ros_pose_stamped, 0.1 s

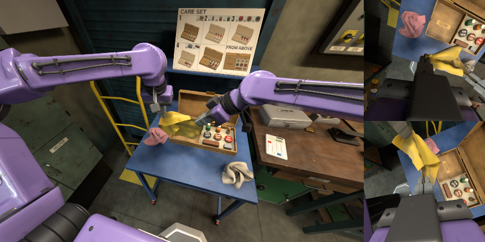R 463 46 1095, 12 61 -79, 98 -18 1, 6. L 460 195 1102, 19 3 -98, 20 -98 1, 2. Base. Camera 129 22 1412, 69 20 -69, 27 -96 0
right_pose: {position: {x: 0.4633, y: 0.0456, z: 1.0955}, orientation: {x: -0.725, y: -0.606, z: -0.252, w: 0.207}}
right_gripper: {position: 0.0059}
left_pose: {position: {x: 0.4595, y: 0.1953, z: 1.1019}, orientation: {x: -0.990, y: -0.101, z: -0.096, w: 0.005}}
left_gripper: {position: 0.0021}
base: {forward: 0.0000, left: 0.0000, turn_left: 0.000}

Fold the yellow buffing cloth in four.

right_pose: {position: {x: 0.4602, y: 0.0445, z: 1.1070}, orientation: {x: -0.731, y: -0.621, z: -0.216, w: 0.183}}
right_gripper: {position: 0.0000}
left_pose: {position: {x: 0.4585, y: 0.2027, z: 1.0897}, orientation: {x: -0.994, y: -0.023, z: -0.105, w: -0.001}}
left_gripper: {position: 0.0381}
base: {forward: 0.0001, left: 0.0000, turn_left: 0.000}
